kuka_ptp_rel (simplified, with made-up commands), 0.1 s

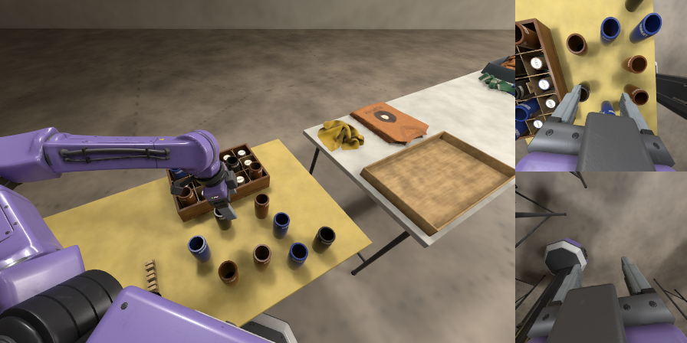R joints 122 117 72 117 -48 -135 56, 306 -544 219, 0 0 -100, -10 -100 0, 72. L joints 134 67 50 135 -54 -79 16, 386 186 227, 9 -22 -97, -92 -40 0, 72. Torso joints 767. Base. Head 18 49. Camera 125 23 701, 63 20 -75, 30 -95 0

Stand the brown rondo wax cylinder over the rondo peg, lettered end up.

L: PTP_REL {A1 -1.83, A2 -0.96, A3 0.46, A4 0.41, A5 -1.07, A6 2.33, A7 -3.84}
